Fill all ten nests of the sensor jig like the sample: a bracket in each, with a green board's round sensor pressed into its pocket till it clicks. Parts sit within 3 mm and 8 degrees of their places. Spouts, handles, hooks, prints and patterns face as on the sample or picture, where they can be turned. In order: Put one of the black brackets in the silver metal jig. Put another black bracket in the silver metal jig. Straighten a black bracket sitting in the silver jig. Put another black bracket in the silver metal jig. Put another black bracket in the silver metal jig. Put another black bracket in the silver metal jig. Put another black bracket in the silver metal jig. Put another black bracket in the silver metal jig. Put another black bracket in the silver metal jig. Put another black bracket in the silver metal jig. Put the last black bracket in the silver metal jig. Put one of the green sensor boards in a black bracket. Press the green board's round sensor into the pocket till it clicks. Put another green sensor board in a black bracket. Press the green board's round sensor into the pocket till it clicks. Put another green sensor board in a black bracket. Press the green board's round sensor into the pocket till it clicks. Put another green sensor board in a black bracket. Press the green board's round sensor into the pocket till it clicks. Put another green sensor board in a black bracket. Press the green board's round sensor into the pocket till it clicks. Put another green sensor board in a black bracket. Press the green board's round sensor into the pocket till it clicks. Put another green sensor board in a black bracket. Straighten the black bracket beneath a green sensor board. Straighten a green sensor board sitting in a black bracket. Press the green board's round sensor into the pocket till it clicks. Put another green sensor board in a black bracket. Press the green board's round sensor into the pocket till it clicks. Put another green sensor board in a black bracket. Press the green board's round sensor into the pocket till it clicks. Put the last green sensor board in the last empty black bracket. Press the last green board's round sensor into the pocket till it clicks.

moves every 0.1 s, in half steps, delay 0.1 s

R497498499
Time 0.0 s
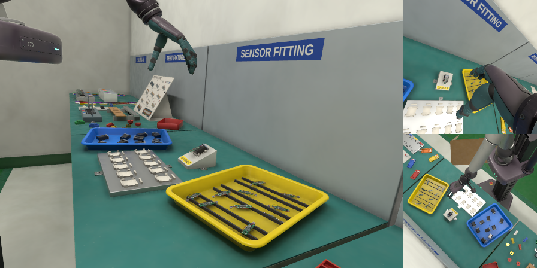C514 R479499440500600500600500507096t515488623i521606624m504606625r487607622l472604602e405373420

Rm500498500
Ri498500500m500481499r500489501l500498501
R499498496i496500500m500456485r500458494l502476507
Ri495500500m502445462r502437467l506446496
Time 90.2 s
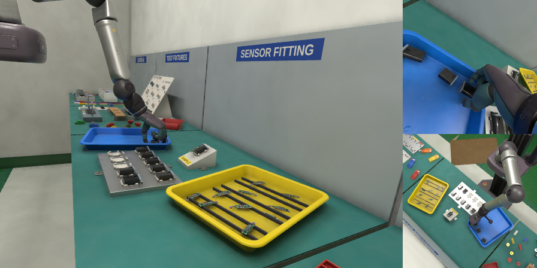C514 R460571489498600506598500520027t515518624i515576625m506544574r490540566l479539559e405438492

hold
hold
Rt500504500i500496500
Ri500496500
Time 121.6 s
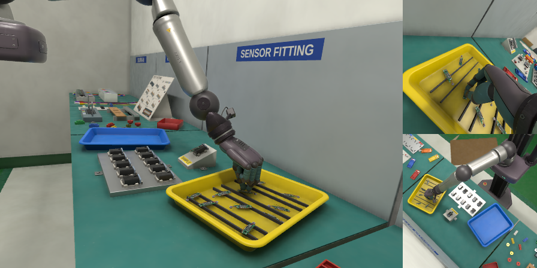C514 R535569402510599507586495449000t514539624i517552625m507544567r490540559l479540554e461447432

Rt501504499i500496499
R498490501m500501499r499502500
Rm500501501r499501501l500500501
Rm500500501
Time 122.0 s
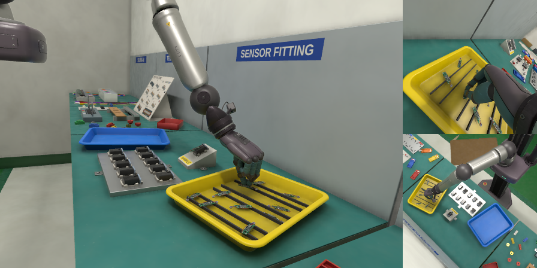C514 R535566402510599507586495449000t515539624i516553625m507544565r490542558l478541552e460444432

hold
R497496499
R497478499
R489458498500496500500
R452448498503478501500
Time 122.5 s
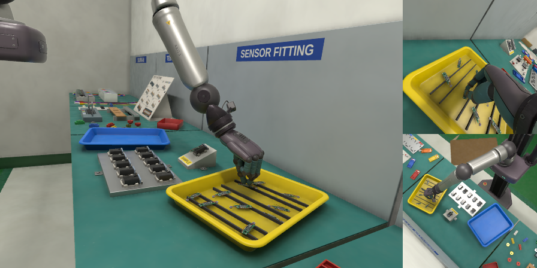C514 R535565402510599507586495449000t515539624i516553625m507544566r490542558l478541553e460443431

R407450502504458505500
R366466507508436505500t501505498m500500501
R343480514512424504500t501506498i501494498m499500500
R332492518515418501500t501507498i501493497m500501499r500500499l500500499
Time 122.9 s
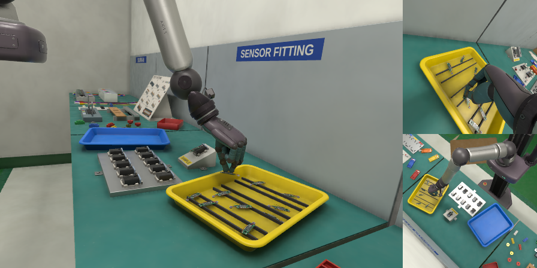C514 R516558402504599512597499477000t515539624i516553625m506544566r490542558l478541553e458424406

R330494518517416500500t501508497i501492496m500501498r500501498e447480300
R332496520518418497500t502510497i502491496m500501498l500501498
R344500515518424497500t502512496i502490496m500500498
R379514513516444498500
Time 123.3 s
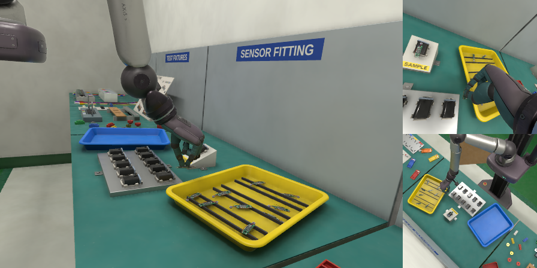C514 R491557405498598519598499518000t514538624i517552625m506545564r490543557l478542551e451421382

R422528508511464500500t502511496
R462528506507482502500r500500499
Rt501507498i500493498
R494506502t501504499i500496499r500500501
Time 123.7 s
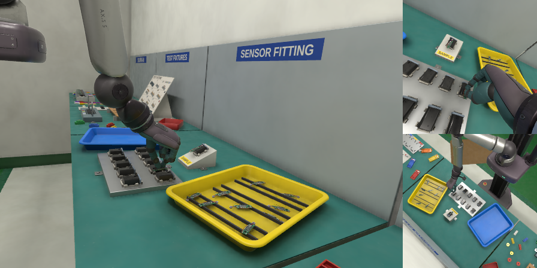C514 R478561406493597524592497538000t515539624i517553625m506545563r490543556l478542551e446426368

Rm500500502l501499501
Rr500500502l501499502
Rm500499502r500499502
R498502501499498498500
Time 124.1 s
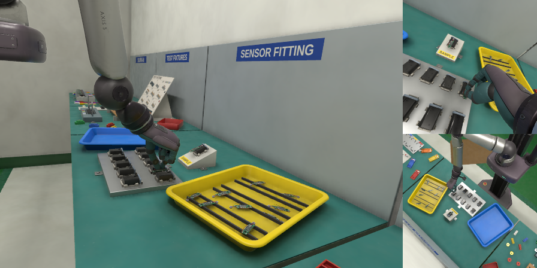C514 R478561407493597524592497539000t515539624i516553625m506545565r490542558l478541552e446427367

R496506501501494497500
R496510501
R496512501501496497500
R498510501499498498500
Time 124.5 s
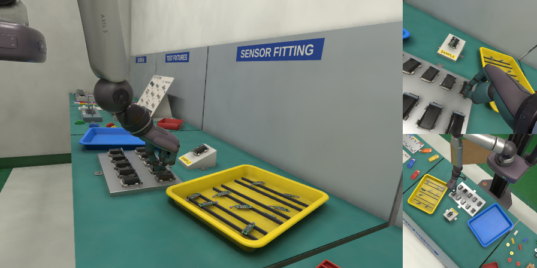C514 R478563407493597525591496541000t515539624i516553625m506544565r490542559l478541553e447429367

hold
Rt501503499i501497499m500500502r500500501l500500501
R498498501t501500499i500501499r500500502l501499503
Rt500496500i499506500m500500506r500500504l500499503
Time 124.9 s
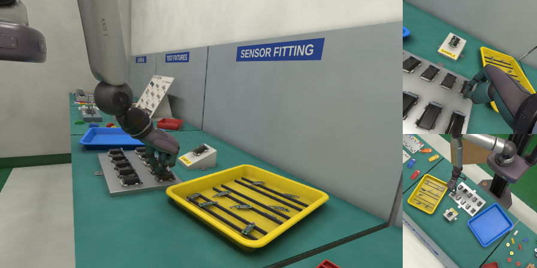C514 R478564407494597524591495542000t515539624i517553625m506544566r490542559l478541553e447430367

Rt500495500i499507500m500500506r500500504
Rt500495501i499507501m500501504r500500503l500500502
Rm500500502r500500502
R498496501t500489500i499512500m500500502r500500502l500500502
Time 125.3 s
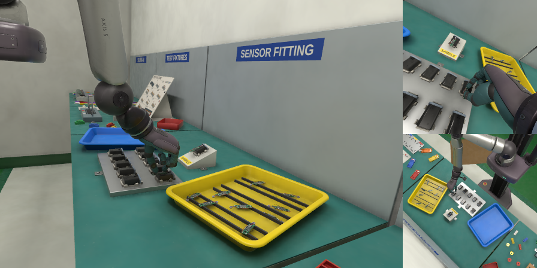C514 R478563407494597524591495542003t515534624i516560625m506544572r490542564l478540557e447429367

R498492501t500489500
R498490501r500499501
R496492500l501500501
Rr500499501
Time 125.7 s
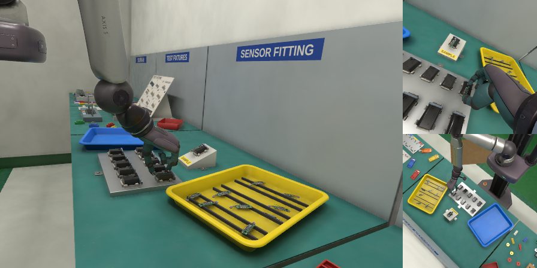C514 R478562407494597524591495542019t515523624i515570625m507544574r490541565l478540558e447429367

hold
R498498501l500499501
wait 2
R499498503494500502500
R499496503487498505500
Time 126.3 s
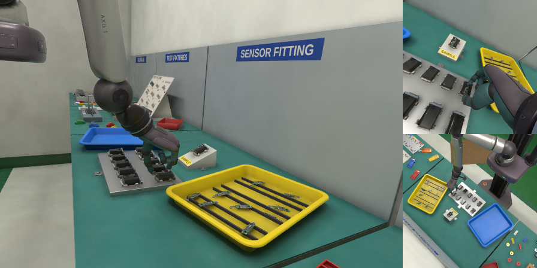C514 R478562407494597524591496542020t515522624i515571625m507544574r490540566l478539560e447428367

R500496504479498506500
R500496506477498506500
R501496508474498505500
R501498508475498507500
